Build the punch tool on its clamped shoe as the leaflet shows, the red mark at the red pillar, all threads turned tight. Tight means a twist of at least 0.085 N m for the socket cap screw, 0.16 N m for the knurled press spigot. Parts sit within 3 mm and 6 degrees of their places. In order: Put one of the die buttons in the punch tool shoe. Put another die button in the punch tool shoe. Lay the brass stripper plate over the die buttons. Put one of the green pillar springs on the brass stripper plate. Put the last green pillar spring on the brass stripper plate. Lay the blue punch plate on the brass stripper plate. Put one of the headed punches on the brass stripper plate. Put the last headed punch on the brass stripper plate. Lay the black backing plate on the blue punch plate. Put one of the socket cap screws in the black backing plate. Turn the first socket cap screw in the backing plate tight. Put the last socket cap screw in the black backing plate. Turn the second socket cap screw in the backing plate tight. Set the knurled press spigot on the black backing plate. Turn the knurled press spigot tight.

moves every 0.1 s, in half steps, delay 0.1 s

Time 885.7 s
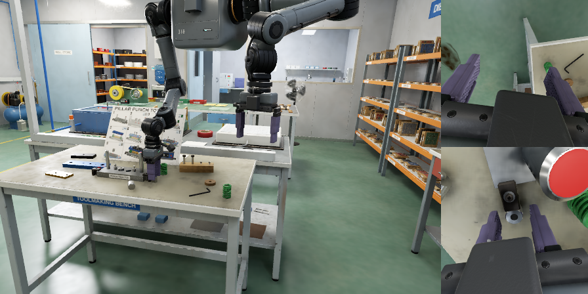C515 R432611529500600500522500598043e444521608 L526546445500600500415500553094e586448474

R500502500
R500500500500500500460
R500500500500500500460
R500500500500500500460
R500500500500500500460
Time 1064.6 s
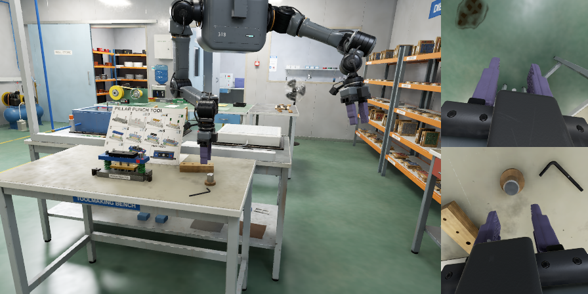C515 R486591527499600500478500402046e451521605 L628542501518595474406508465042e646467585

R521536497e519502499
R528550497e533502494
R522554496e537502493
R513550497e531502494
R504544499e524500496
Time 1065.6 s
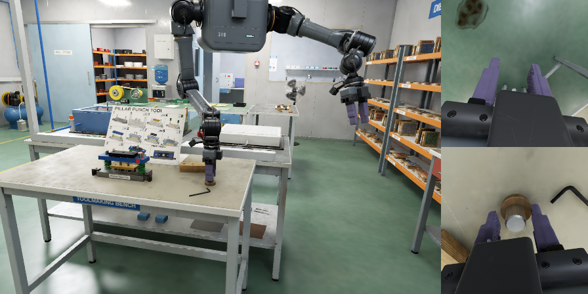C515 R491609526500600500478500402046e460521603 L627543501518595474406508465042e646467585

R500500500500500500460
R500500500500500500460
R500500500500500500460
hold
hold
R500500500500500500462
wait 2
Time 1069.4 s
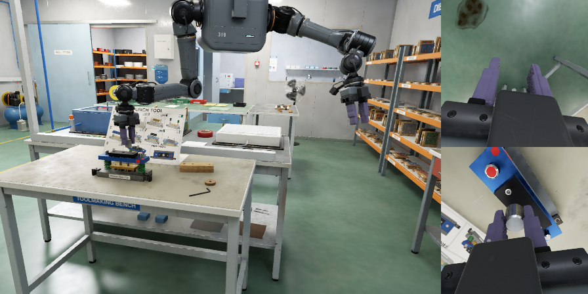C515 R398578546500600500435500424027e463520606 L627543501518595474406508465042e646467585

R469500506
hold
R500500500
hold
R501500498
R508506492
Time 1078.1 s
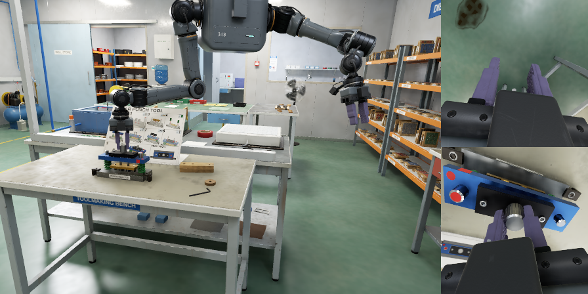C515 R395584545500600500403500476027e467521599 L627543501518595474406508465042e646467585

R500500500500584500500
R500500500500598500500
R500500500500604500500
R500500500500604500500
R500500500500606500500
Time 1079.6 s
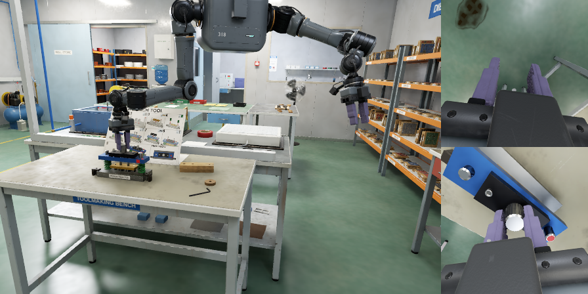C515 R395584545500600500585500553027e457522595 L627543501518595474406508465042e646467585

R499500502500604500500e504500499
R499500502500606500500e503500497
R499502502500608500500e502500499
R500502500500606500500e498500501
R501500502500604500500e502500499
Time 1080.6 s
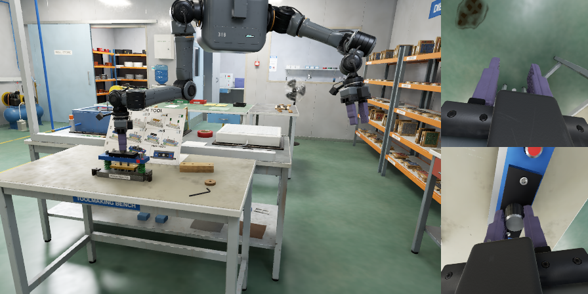C515 R395584545500600500515500401027e456522594 L627543501518595474406508465042e646467585

hold
hold
hold
R498500499500500500500
hold
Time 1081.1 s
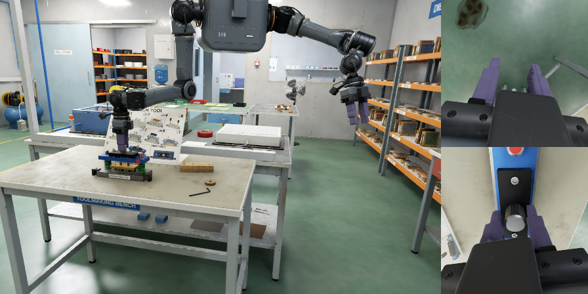C515 R395584545500600500497500400035e456522594 L627543501518595474406508465042e646467585

R500500500
hold
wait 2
R500502500500470500500
R500502500500434500500
R500500500500410500500
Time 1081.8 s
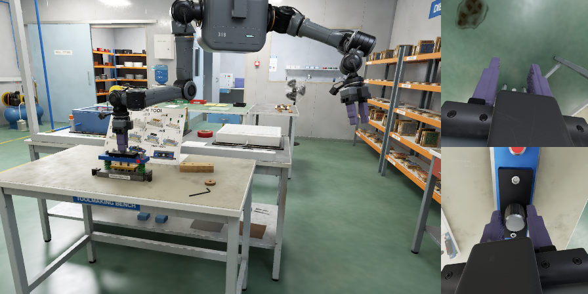C515 R395584545500600500506500400035e457522594 L627543501518595474406508465042e646467585

R500498500500396500500
R500500500500390500500
R499500502499388502500
R500500500498388501500
R500502500498390499500
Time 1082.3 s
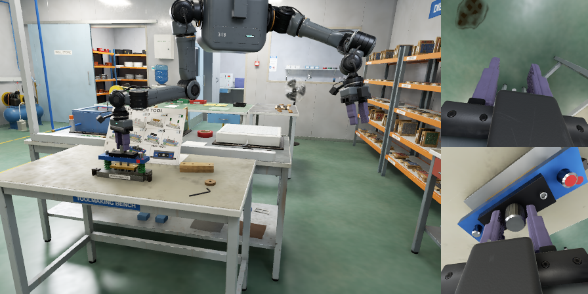C515 R395584545500600500587500450035e462522598 L627543501518595474406508465042e646467585

R501500498500390500500
R500498500500388500500
R499500502500388500500
R501500498500388500500
R500500500500390500500
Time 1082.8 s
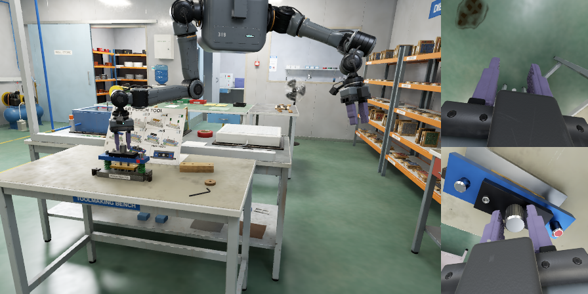C515 R395584545500600500585500553035e466521600 L627543501518595474406508465042e646467585

R500500500498390499500
R500500500498388499500
R500500500500388500500
R500500500500388500500e493500502
R500500500500388500500
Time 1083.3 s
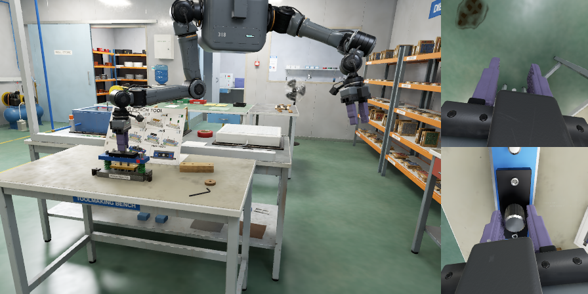C515 R395584545500600500493500600035e468521599 L627543501518595474406508465042e646467585

R502500499500374500500
R502500501502380501500
R500500500502388501500
R500500500500390500500e495500503
R500500500500404500500
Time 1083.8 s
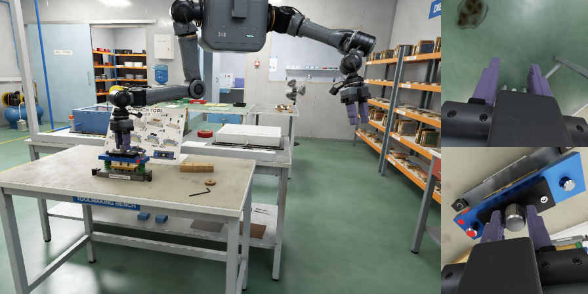C515 R395584545500600500409500541035e467521599 L627543501518595474406508465042e646467585

R502500501500414500465
R499500502500454500500
R500500500500486500500
hold
hold
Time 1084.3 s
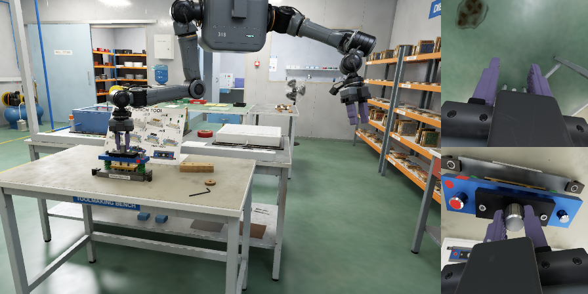C515 R395584545500600500401500485027e467521599 L627543501518595474406508465042e646467585

hold
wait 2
R500500500500532500500
R500500500500566500500
R500500500500590500500
R500500500500604500500
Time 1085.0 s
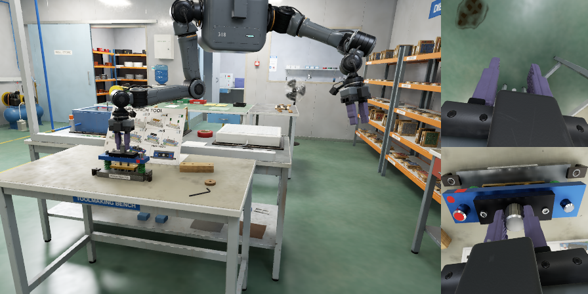C515 R395584545500600500402500518027e467521599 L627543501518595474406508465042e646467585

R500500500500610500500
R500500500500612500500
R500500500500612500500e478504490
R500500500500612500500
R498500499500612500500
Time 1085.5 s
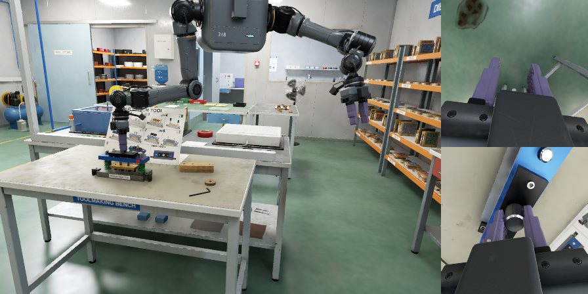C515 R395584545500600500469500595027e463521598 L627543501518595474406508465042e646467585

R498500499500612500500
R498500499500612500500
R500500500500612500500
R500500500500612500500e496500493
R500500500500612500500e502500501
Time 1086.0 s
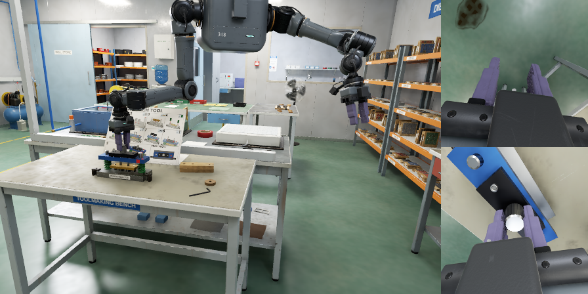C515 R395584545500600500570500571027e458522594 L627543501518595474406508465042e646467585

R499500502500612500500e504502499
R500500500500612500500e499502502
R499500502500612500500e502500501
R500500500500612500500e502500501
R500500500500614500500e502500501
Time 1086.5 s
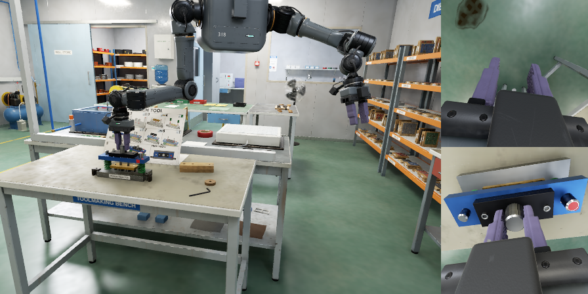C515 R395585545500600500596500472027e458522594 L627543501518595474406508465042e646467585

R500500500500614500500e500502500
R500500500500614500500e501500498
R500500500500610500500
R500500500500596500500e495500495
R500500500500574500510
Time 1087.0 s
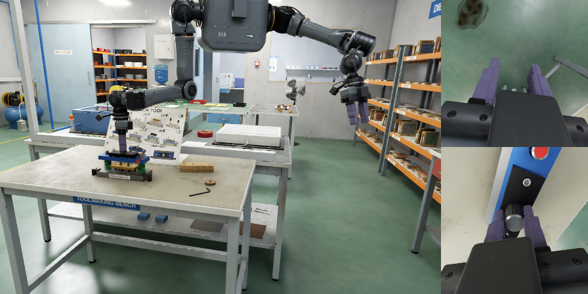C515 R395585545500600500521500402027e457522593 L627543501518595474406508465042e646467585

R500500500500542500508
R500500500500514500500
hold
hold
hold
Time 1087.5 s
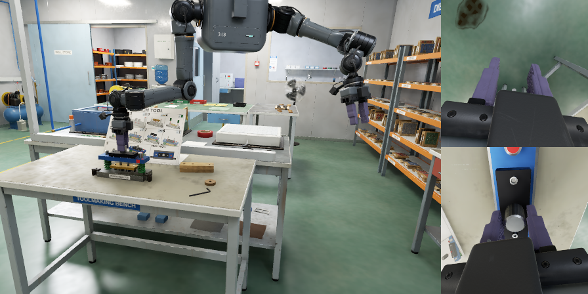C515 R395585545500600500495500400035e457522592 L627543501518595474406508465042e646467585

hold
hold
R500500500500470500500
R500500500500436500500
R502500501500412500500
R500500500500398500500
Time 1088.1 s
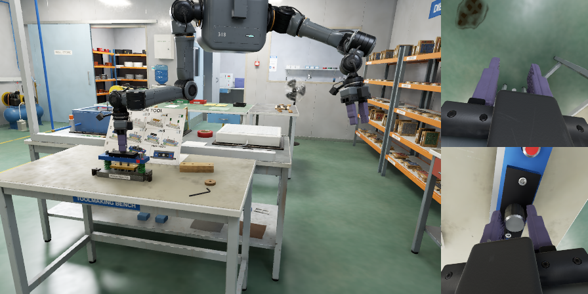C515 R395585545500600500527500404035e458522593 L627543501518595474406508465042e646467585

R500500500500394500500
R500500500500392500500
R500500500498392501500
R500500500498392499500
R500500500500392500500
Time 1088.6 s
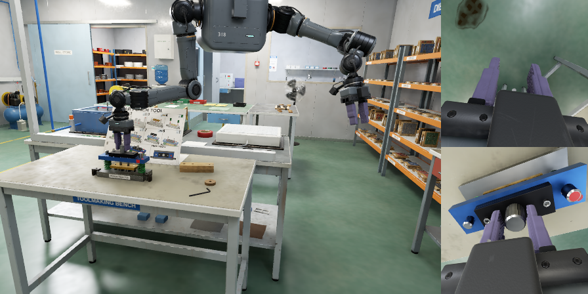C515 R395585545500600500597500475035e463521598 L627543501518595474406508465042e646467585

R500498500500392500500
R502500501500392500500
R500500500498392499500
R500500500498392499500
R500500500500392500500
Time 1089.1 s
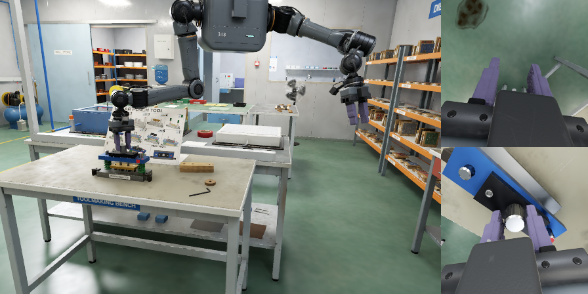C515 R395585545500600500570500572035e466521599 L627543501518595474406508465042e646467585

R500500500500392500500
R500500500500392500500
R501500498500392500500
R500500500500392500500e498500499
R500500500500392500500
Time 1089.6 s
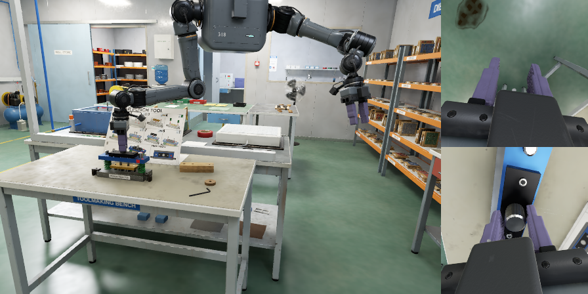C515 R395585545500600500472500596035e467521599 L627543501518595474406508465042e646467585

R500500500501392498500e500502500
R500500500501392498500
R501498498500388500500
R500498500500404500500e499498504
R499500502500426500465
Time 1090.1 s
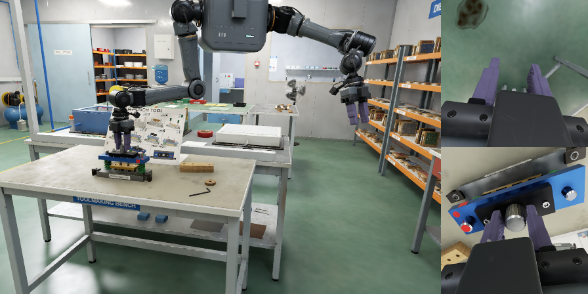C515 R395585545500600500404500526035e467521599 L627543501518595474406508465042e646467585

R500500500500458500500
R500500500
hold
hold
hold
hold
